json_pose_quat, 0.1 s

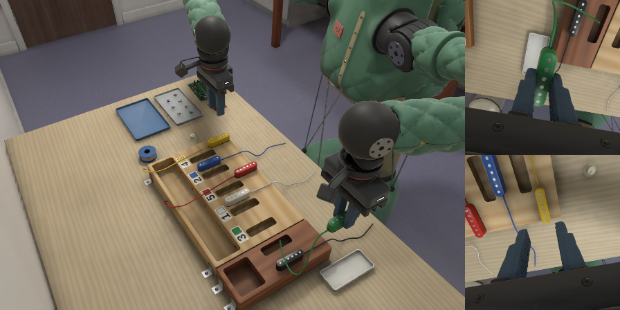R 724 258 975, 0 0 -100, 19 -98 0, 32. L 638 734 1026, 0 0 -100, 17 -99 0, 17. Camera 987 1094 1623, -25 -68 -69, -93 36 -2
{"right": {"position": [0.724, 0.258, 0.975], "rotation": [0.002, -0.996, -0.094, 0.001], "gripper": 0.032}, "left": {"position": [0.638, 0.734, 1.026], "rotation": [0.000, -0.996, -0.084, 0.001], "gripper": 0.017}}

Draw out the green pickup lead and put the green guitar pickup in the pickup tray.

{"left": {"position": [0.619, 0.740, 0.978], "rotation": [0.002, -0.996, -0.084, 0.000], "gripper": 0.000}}
